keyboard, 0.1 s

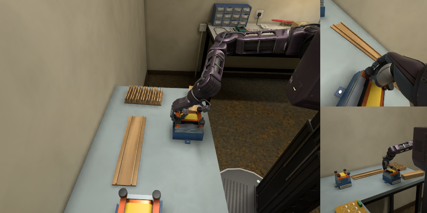R 83 548 545, 0 100 0, -99 0 15, 4, tips 8 32 102, 18 56 105, 4 42 100, -9 36 47, -18 35 42. Base. Camera 662, 0 66 75, 100 -1 0

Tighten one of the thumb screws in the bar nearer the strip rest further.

> a1 s1 z3 thumb 0 -2 0 index 0 3 0 middle 0 2 0
